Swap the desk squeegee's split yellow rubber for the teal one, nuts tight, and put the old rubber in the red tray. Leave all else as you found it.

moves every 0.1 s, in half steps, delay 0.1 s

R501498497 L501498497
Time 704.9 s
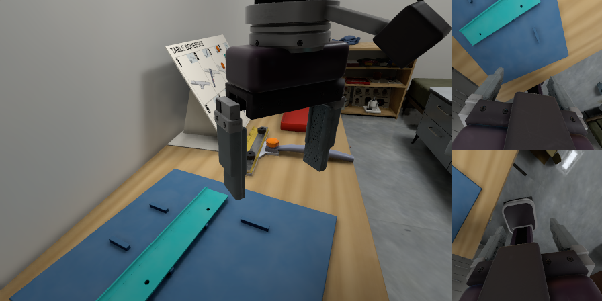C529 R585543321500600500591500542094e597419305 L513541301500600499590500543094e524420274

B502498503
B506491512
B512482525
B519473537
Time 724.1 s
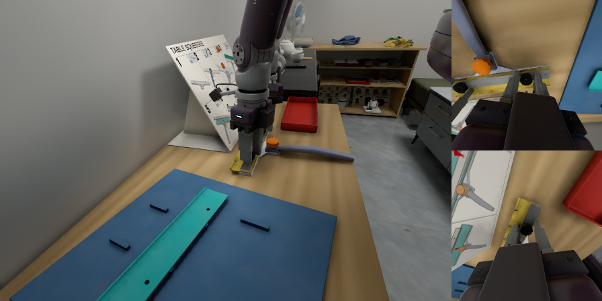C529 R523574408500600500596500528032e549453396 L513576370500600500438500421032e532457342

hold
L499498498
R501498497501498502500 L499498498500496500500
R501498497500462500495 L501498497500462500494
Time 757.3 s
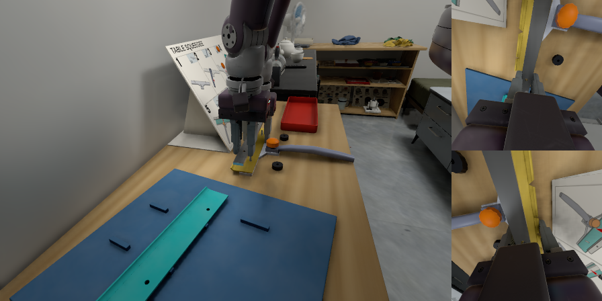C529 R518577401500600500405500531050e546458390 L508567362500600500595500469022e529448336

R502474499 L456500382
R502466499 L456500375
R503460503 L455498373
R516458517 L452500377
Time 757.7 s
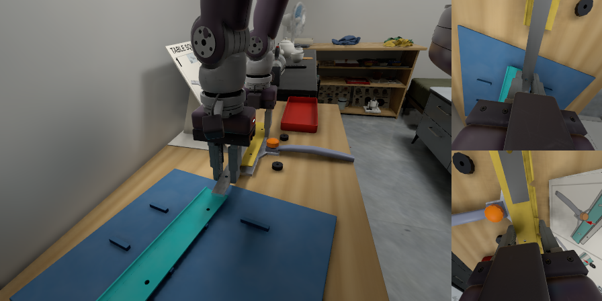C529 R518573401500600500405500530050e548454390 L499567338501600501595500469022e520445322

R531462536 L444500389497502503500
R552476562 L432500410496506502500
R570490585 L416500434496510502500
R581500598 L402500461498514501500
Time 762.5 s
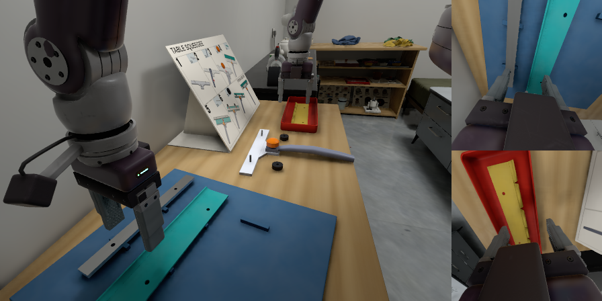C529 R554566450500600501405500531080e575449423 L468568307499600500588501453069e503451298

R422494423 L544502487
R423494425 L533506490
R427494430 L517506495
R436494439 L508506499
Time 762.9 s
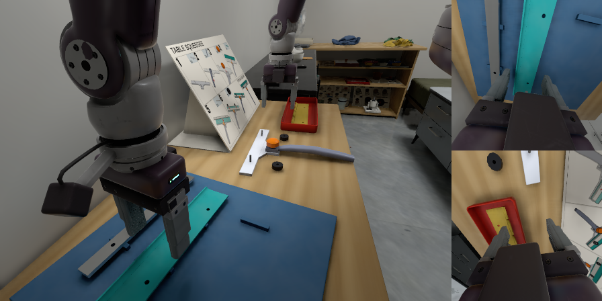C529 R537565434500600501405500531080e564447412 L476568304500600500588500453069e506447297

R453496458
R471498474
R488498488
R498498495
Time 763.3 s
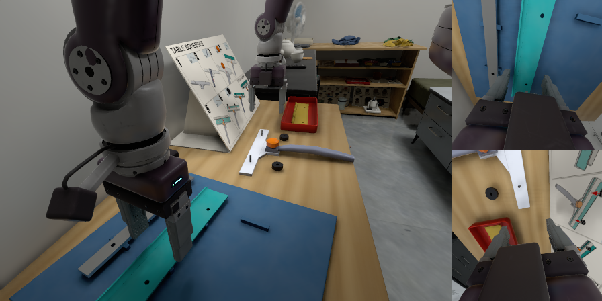C529 R528565426500600501405500531080e557448406 L477569304500600500588500453069e505448297

hold
hold
hold
hold
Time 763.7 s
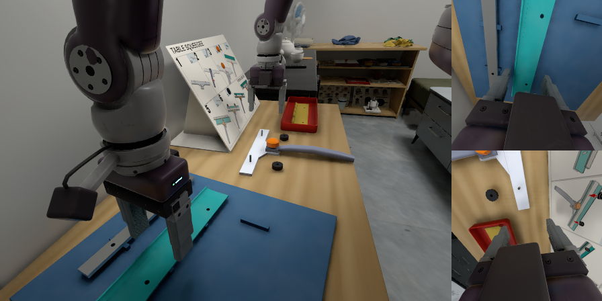C529 R528565426500600500405500530080e557448405 L477569304500600500588500453069e505448297

R503498501
hold
R503498501
hold
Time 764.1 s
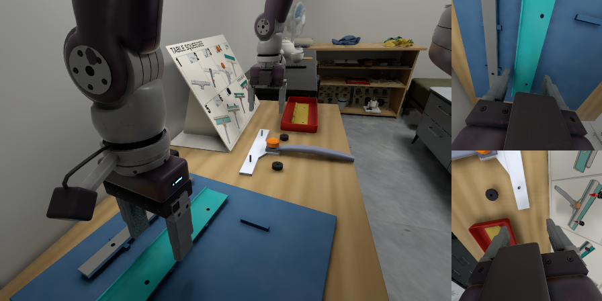C529 R528565426500600500405500530080e557448405 L477569304500600500588500453069e505448297

hold
hold
L502504499
L502510499
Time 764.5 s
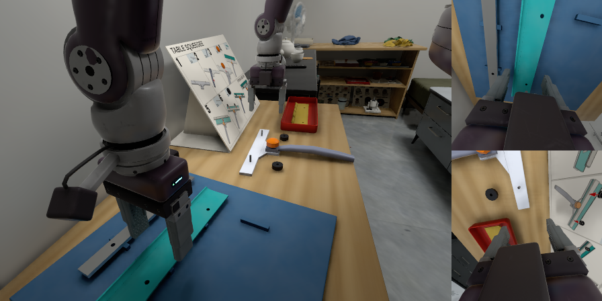C529 R528565426500600500405500530080e557448405 L477569304500600500588500453069e505448297

L502520499
L502526499
L500526500
L502524499
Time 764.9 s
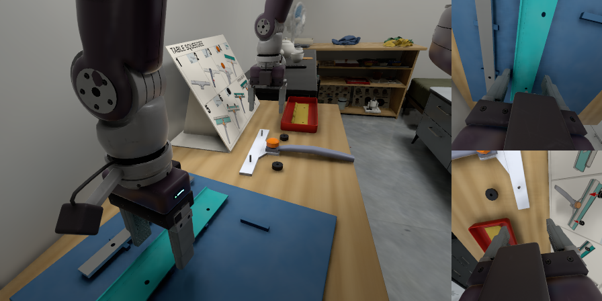C529 R528565426500600500405500530080e557448405 L477574304500600500588500453069e504451298

L502516499
L502510499
hold
hold
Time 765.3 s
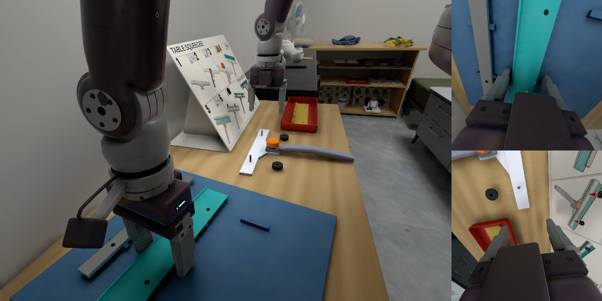C529 R528565426500600500405500530080e557448405 L477577304500600500588500453069e503455298

hold
L502498499500500500477
hold
hold
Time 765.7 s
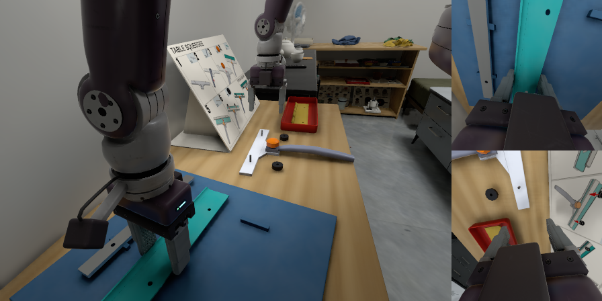C529 R528565426500600500405500530080e557448405 L477577304500600500588500453052e503455298

hold
L502498499500500500492
hold
hold
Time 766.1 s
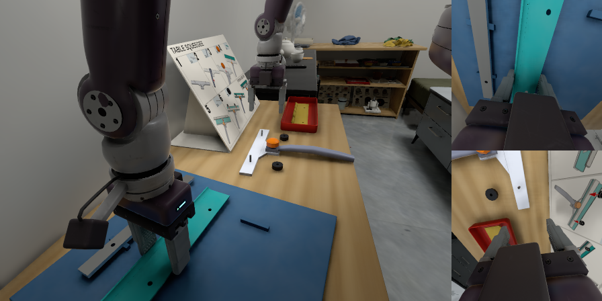C529 R528565426500600500405500530080e557448405 L477577304500600500588500453051e503455298

L502492499
R502500499 L503482501
L506470504500498500500
L512462512500496500500
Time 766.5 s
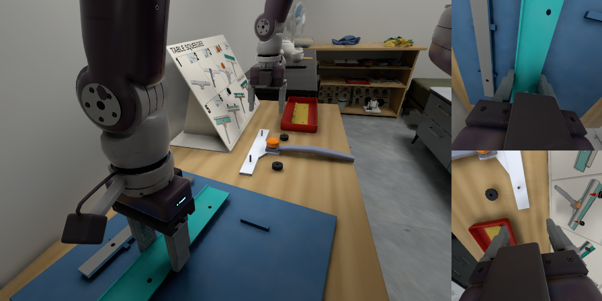C529 R528565426500600500405500530080e557448405 L477575305500600500588500453051e504454298

L530466533500488500500
L549474555502482499500
L560486581502480499500
L563494601502482499500
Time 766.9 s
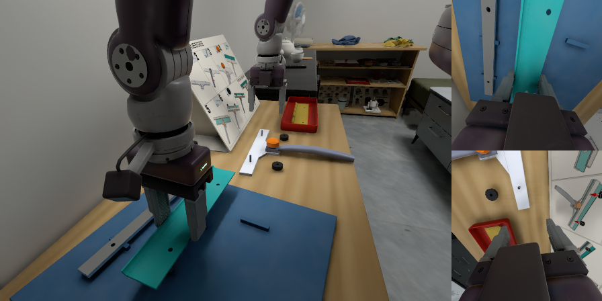C529 R528565426500600500405500530080e557448405 L484569313499600500592501462051e508447303

L556500615501488497500
L548502623501494497500
L543502627
L542502628
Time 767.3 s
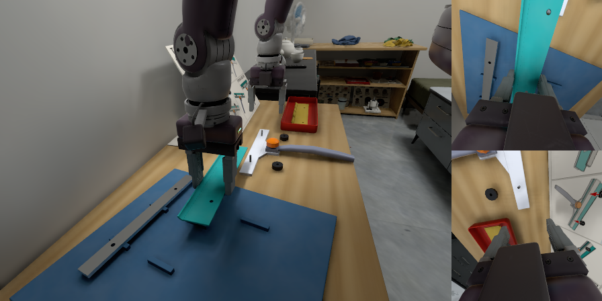C529 R528565426500600500405500530080e557448405 L494569337500600499595500469051e516447319

L540502629
L539502627
L539502623
L536504615
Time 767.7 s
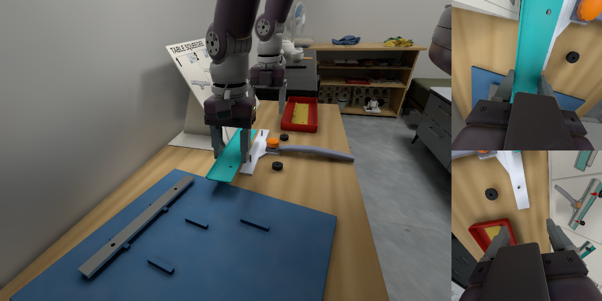C529 R528565426500600500405500530080e557448405 L502570363500600499595500469051e525452334

L530504596
L523504571
L514504542
L506502519
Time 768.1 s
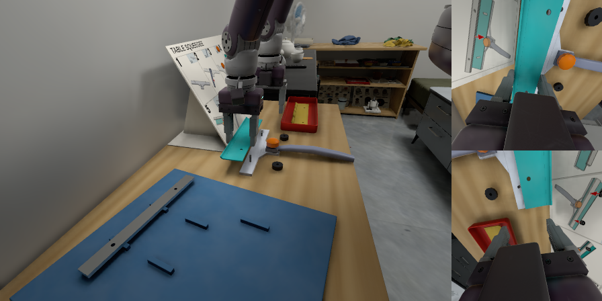C529 R528565426500600500405500530080e557448405 L508571382500600499595500469051e532459344

L502500505
hold
hold
L501498497
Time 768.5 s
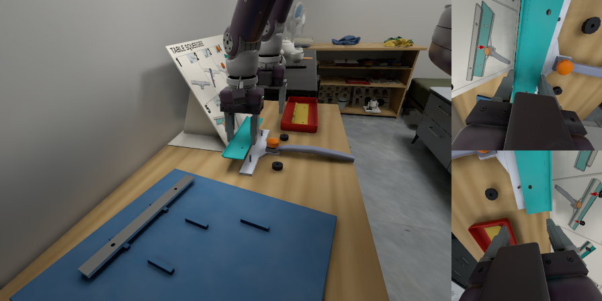C529 R528565426500600500405500530080e557448405 L508572383500600500595500469051e533461345

hold
hold
hold
hold
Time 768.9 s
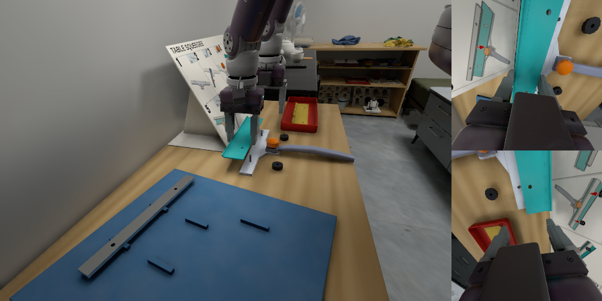C529 R528565426500600500405500530080e557448405 L508572383500600500595500469051e533461345

hold
R500496496
hold
hold
